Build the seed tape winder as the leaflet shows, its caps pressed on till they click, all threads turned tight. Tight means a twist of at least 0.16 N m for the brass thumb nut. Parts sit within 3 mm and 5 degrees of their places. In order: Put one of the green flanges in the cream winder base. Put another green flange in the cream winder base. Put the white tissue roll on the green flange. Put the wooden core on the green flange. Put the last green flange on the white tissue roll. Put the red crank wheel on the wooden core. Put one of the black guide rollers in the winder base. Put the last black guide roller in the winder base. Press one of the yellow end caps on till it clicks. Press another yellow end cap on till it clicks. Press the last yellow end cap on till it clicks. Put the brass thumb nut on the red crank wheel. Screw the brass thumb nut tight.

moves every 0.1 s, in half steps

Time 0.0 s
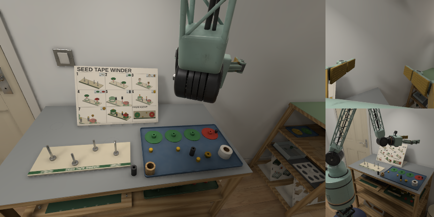C535 R553542401535508593593501464176e498423295

hold
B500499501
B500497503
B500494506
B500491508
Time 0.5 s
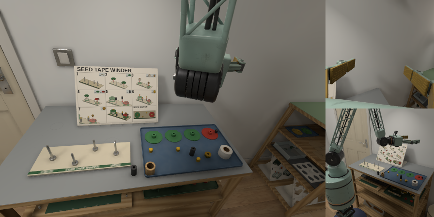C535 R553542403535508593594501465176e499423296

B500488511
B500486514
B499483518
B499479520
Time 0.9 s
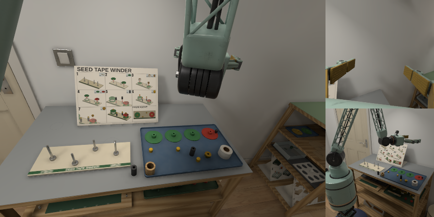C535 R551542408531508595595501469176e502423299

B499476523
B498473525
B498470528
B497466530
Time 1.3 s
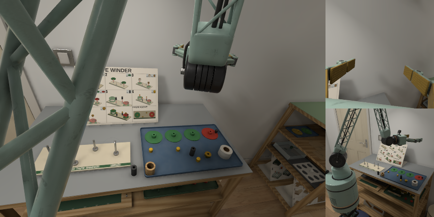C535 R549542416524508597597501476176e508423305

B495463533
B494460535
B492457537
B490454540
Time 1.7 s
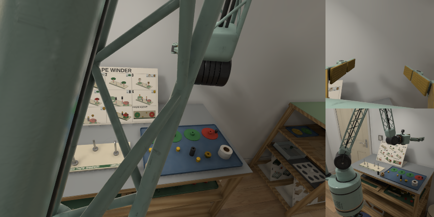C535 R547542427514508599599501486176e518423311

B489451541
B487448543
B483446545
B480444547
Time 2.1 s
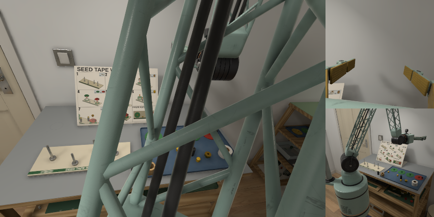C535 R545542438501508600600501499176e531423319

B478442548
B475440549
B472438551
B469438552
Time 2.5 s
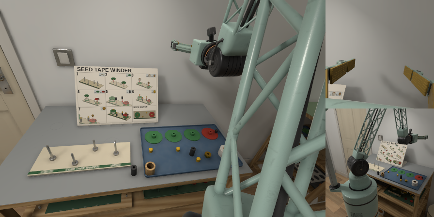C535 R543542446486508599599501514176e546423327

B465438552
B462438553
B459438554
B455439555
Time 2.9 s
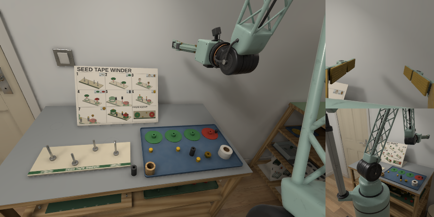C535 R541542451471508595596501530176e564423334

B452441555
B450442554
B448444554
B446447554
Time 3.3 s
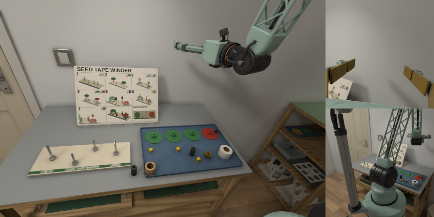C535 R542542450455508589589501545176e584423338

B445450554
B443453554
B442457553
B442459552
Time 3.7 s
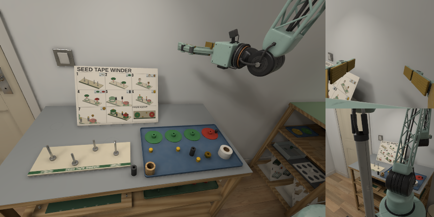C535 R544542443441508581581501559176e603423340

B442462552
B442466551
B443470549
B445473547
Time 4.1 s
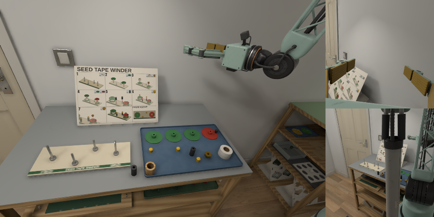C535 R546542434430508571571501570176e620423340

B447476546
B448479545
B450482543
B452485541
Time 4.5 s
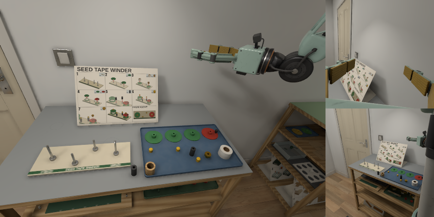C535 R549542421421508560561501580176e635423339

B455488539
B459489537
B462491535
B464493532
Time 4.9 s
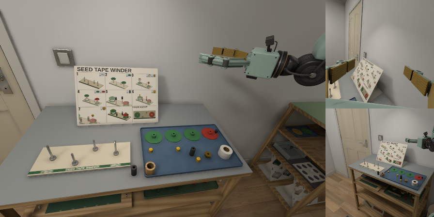C535 R552542409414508551551501586176e647423337

B467494530
B470496527
B474497525
B477498523
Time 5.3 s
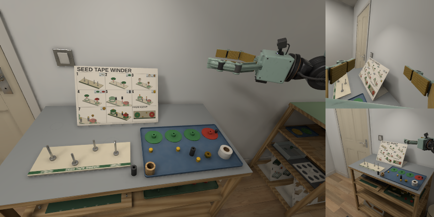C535 R554542397410508543544501590176e655423334

B480499519
B483499516
B486499514
B489499511
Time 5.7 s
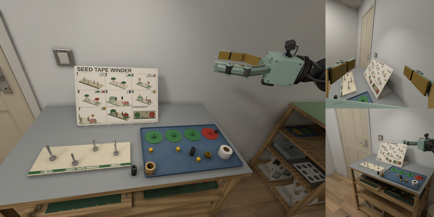C535 R556542390408508539539501592176e660423332

B491500508
B494500505
hold
hold
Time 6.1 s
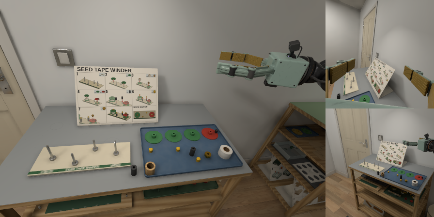C535 R557542388407508537537501593176e662423332

hold
hold
hold
hold
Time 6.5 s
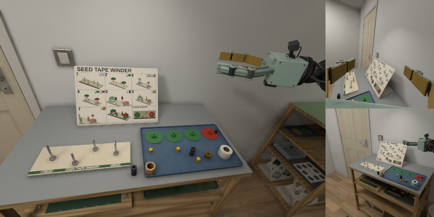C535 R557542388407508537537501593176e662423332

R497512502499496498460
R490526504497492495460
R485544507495486489460
R480560506493482485460
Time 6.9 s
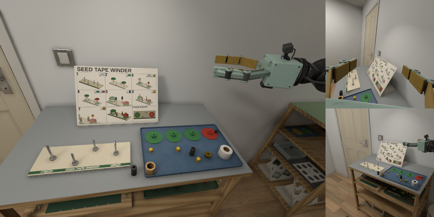C535 R555547389406512531532501595160e661425336

R476586510492476479460
R471610511492470472460
R472622513495468470460
R473628510497468469460
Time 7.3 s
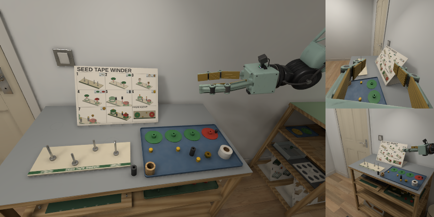C535 R549569391405529512513502599103e656434350

R473626510499470468460
R479616511501474471460
R485598510503480475468
R485580507503484479500
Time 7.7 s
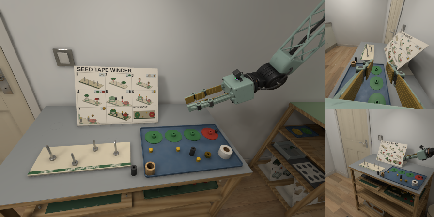C535 R543594393411546493493501600045e647446364

R489554502502490485500
R495538503503494489500
R500516500
R500504500
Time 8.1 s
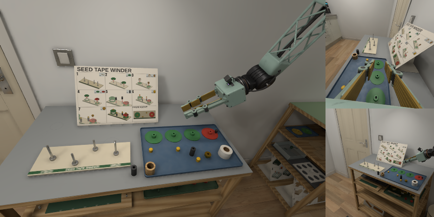C535 R542603393415552489487500599042e644450367

hold
hold
R492490498502502499500
R483488496501504497500
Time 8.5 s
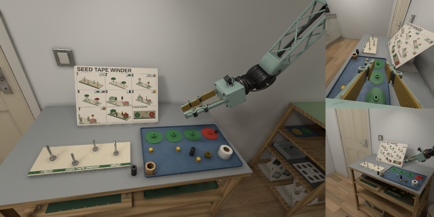C535 R541602393416553490488500599042e644449366

R482524495499506498500
R483566496500506500500
R483588496501506502500
R488582496
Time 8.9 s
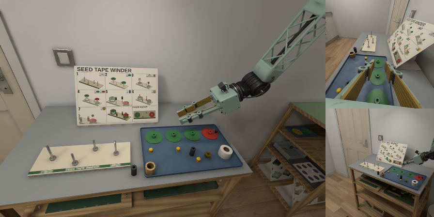C535 R537613392416553492491500600042e636457368

R494564499500504500500
R497544499
R501520497
hold
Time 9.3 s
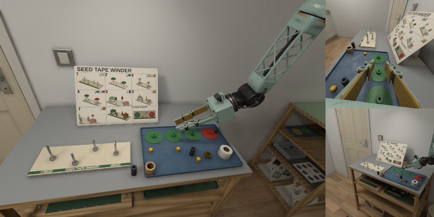C535 R536623392415553494493500600042e631465373

hold
R500500500
hold
R496508500
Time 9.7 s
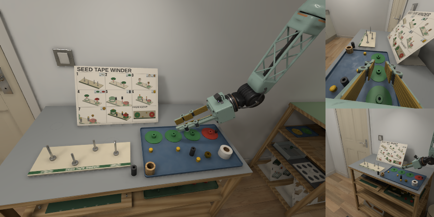C535 R537623392416553494493500600042e631465372

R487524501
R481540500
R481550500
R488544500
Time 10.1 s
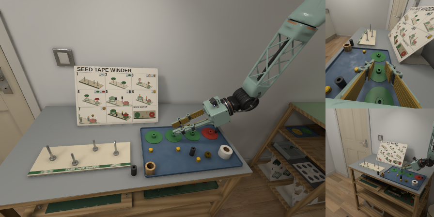C535 R533630392416554493492500600042e626471375

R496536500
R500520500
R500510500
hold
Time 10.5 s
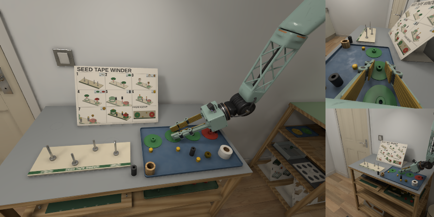C535 R532636392416553494493500600042e623476377

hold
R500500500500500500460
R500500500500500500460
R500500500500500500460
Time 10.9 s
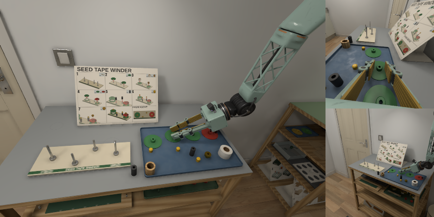C535 R532636392416553494493500600035e623476377

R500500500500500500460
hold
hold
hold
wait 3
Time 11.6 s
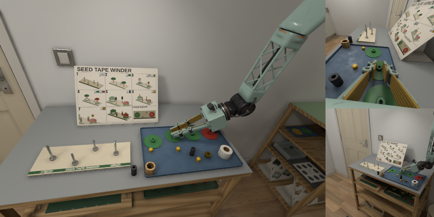C535 R532636392416553494493500600022e623476377

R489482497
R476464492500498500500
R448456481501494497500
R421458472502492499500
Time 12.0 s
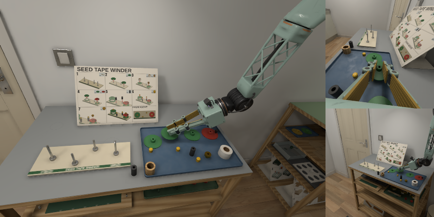C535 R524629389416554491490500599022e623472372

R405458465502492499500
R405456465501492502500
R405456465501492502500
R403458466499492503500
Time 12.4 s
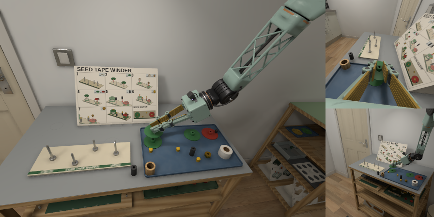C535 R503620381417554486483500599022e616468361

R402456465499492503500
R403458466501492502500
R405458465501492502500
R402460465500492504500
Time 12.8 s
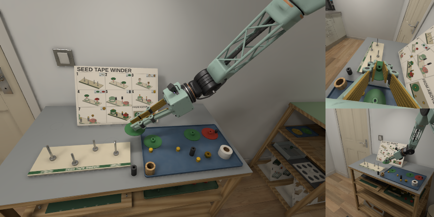C535 R482610374419555480476500597022e610469353

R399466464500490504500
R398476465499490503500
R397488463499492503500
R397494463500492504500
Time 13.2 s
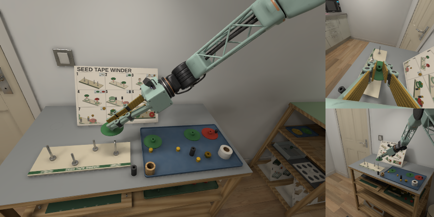C535 R460606366421555473468501595022e601475348

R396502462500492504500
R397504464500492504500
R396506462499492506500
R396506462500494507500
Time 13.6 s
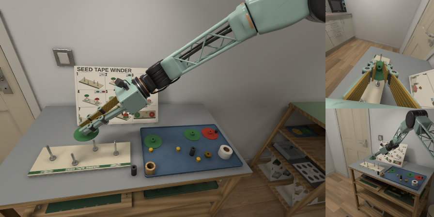C535 R438607358424556467460501592022e590489344

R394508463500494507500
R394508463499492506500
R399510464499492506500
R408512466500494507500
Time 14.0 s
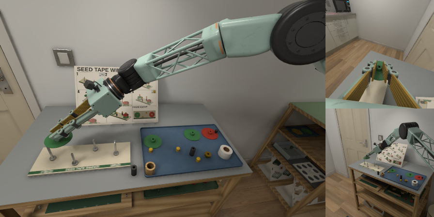C535 R416609350427556461454501589022e578509341

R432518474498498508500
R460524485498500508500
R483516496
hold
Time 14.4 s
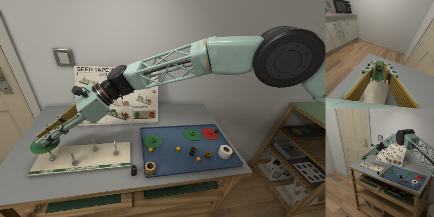C535 R408612347425554460453500588022e573522339

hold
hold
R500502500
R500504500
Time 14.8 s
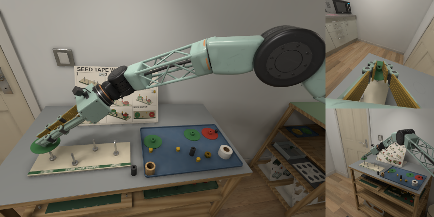C535 R408613347425553461453500588022e573522339

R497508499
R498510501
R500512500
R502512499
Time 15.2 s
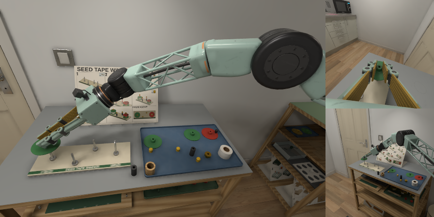C535 R408615347425553461453500588022e572524339

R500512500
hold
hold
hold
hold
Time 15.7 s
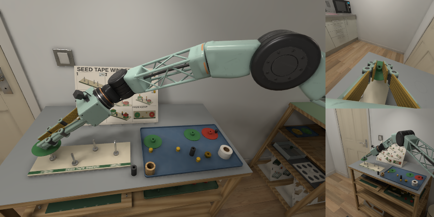C535 R408616347425553461453500588022e572524340

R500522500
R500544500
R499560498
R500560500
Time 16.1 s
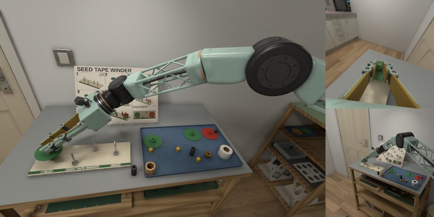C535 R408624347425554460453500588022e571529340

R500550500500500500500
R500536500500500500511
R500516500
hold
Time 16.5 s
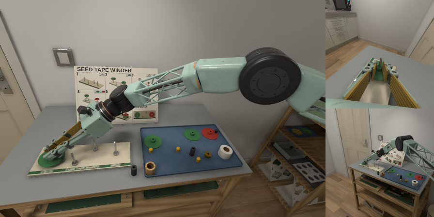C535 R408632347425553460453500588024e570535341

hold
hold
hold
hold
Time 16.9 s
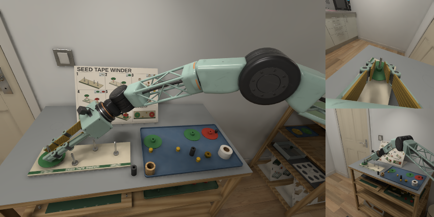C535 R408632347425553460453500588034e570535341

R512482504
R526464512
R546446521500502500500
R560446528499504498508
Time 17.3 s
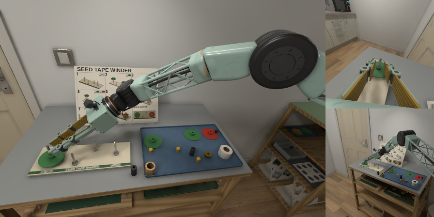C535 R415624351424552462455499589034e573524342

R580448530500506496500
R594458533500508496500
R602466535500510496500
R604474538500510496500
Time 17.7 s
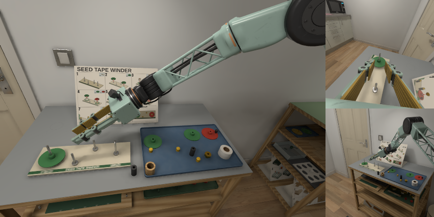C535 R435615359420552469463499593042e584500344

R605482535500508496500
R606490537498508494500
R606496537498508494500
R606498537498510494500
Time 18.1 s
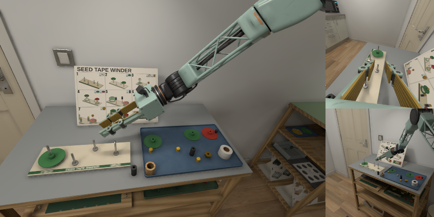C535 R458613367418552476472500596042e596483348

R606500537500510496500
R606502537500510496500
R606508537500510496500
R606510537500510496500
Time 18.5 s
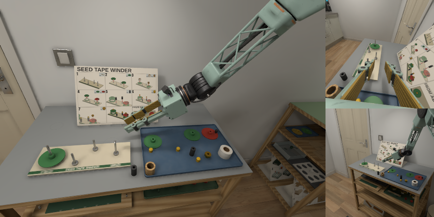C535 R481614376417553484481499598042e606472352

R604518538500510496500
R602524538500510496500
R598532535500510496500
R591534532498508497500
